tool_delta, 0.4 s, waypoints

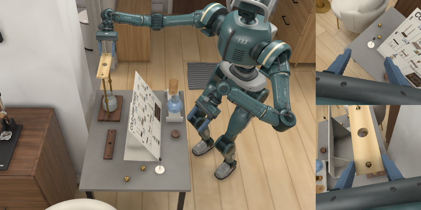R -258 1090 1360, -3 74 -67, -100 0 3, 57. L 190 1123 913, -54 77 -34, -53 0 85, 74. Base. Camera 1450, 1 74 67, 100 -2 0

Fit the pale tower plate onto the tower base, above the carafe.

R417499592500500500490 L500500500 B500500500
